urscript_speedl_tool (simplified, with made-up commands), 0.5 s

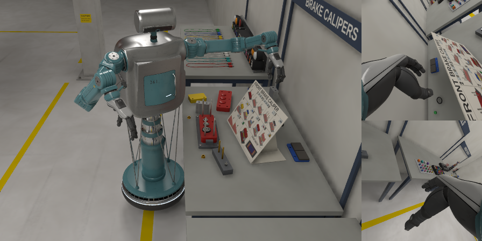R -214 757 1135, 0 100 0, 65 0 -76, 96, tips 15 -12 123, 21 106 124, 4 106 125. L 517 759 1655, -1 100 0, -48 0 88, 51, tips 15 -14 124, 24 -80 126, 6 -80 125. Base. Camera 1074, 1 53 85, 100 -1 0

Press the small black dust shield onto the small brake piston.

right: speedl(in_tool([0.000, 0.000, 0.000, 0.00, 0.00, 0.00]), a=5)
right: rq_move(0)
right: set_thumb([0.000, 0.000, 0.000])
right: set_index([0.000, 0.000, 0.000])
right: set_middle([0.000, 0.000, 0.000])
left: speedl(in_tool([-0.095, -0.020, 0.221, 0.00, 0.00, 0.00]), a=5)
left: rq_move(121)
left: set_thumb([0.000, 0.000, 0.000])
left: set_index([0.000, 0.000, 0.000])
left: set_middle([0.000, 0.000, 0.000])
set_base([0.000, 0.000, 0.000])
